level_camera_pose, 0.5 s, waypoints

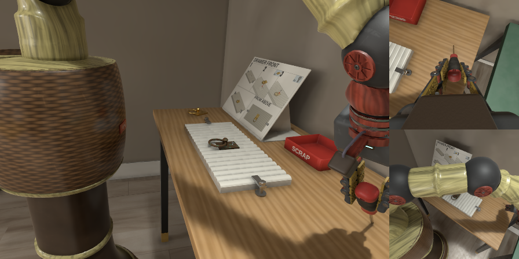R 309 251 356, 39 87 30, 60 0 -80, 31. Base. Camera 358, 2 37 93, 100 -4 0
R577563339539587530560500420031 B500500500

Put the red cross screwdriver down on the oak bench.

R570580334528593522561501421000
